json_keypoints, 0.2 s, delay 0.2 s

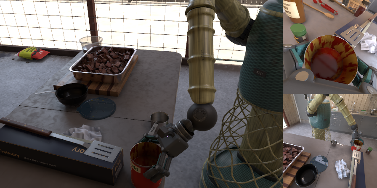R 882 75 941, 71 -26 -65, -35 -94 0, 112. Camera 1166 495 1507, -47 -71 -53, -83 55 -1
{"arm": {"points": [796.8, 106.7, 1018.7, 905.3, 137.2, 940.9, 859.6, 13.4, 940.5]}}

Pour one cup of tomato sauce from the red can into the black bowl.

{"arm": {"points": [798.1, 105.8, 1018.2, 902.1, 123.8, 940.6, 865.9, 25.4, 940.2]}}
